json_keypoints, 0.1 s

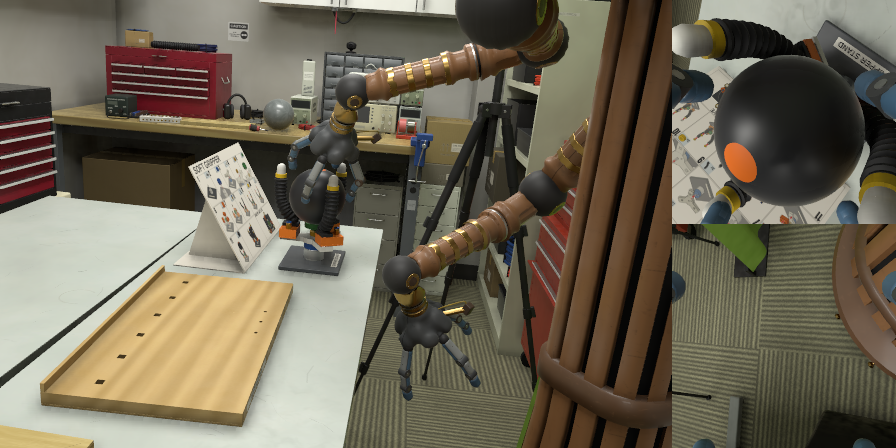R 360 16 620, 5 -52 -85, -13 84 -52, 195, tips 0 -110 179, 109 0 179, 0 109 179, -109 0 179. L 737 149 979, 53 -7 -84, -67 -63 -38, 150, tips 0 86 179, 85 0 179, 0 -84 179, -84 0 179. Base. Camera -601 907 1311, 82 -50 -28, -50 -86 7
{"right": {"points": [354.9, 78.2, 722.3, 374.8, -74.8, 675.6, 346.1, 107.1, 563.9], "thumb": [0.0, -109.6, 178.9], "index": [109.4, 0.0, 179.0], "middle": [0.0, 109.4, 179.0], "ring": [-109.4, 0.0, 179.0]}, "left": {"points": [673.1, 156.8, 1080.3, 679.9, 94.9, 947.0, 794.6, 202.9, 1011.3], "thumb": [0.0, 85.6, 179.4], "index": [84.9, 0.1, 178.6], "middle": [-0.1, -84.2, 178.8], "ring": [-84.0, 0.2, 179.1]}, "base": [0.0, 0.0, 0.000]}

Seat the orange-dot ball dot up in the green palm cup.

{"right": {"points": [355.0, 78.2, 722.3, 374.9, -74.8, 675.5, 346.2, 107.3, 564.0]}, "left": {"points": [672.5, 157.1, 1117.5, 678.9, 95.0, 984.3, 793.9, 203.2, 1048.3], "thumb": [0.0, 85.3, 179.4], "index": [84.9, 0.0, 178.6], "middle": [-0.1, -84.0, 178.8], "ring": [-84.4, 0.0, 179.1]}, "base": [-0.1, 0.0, 0.000]}
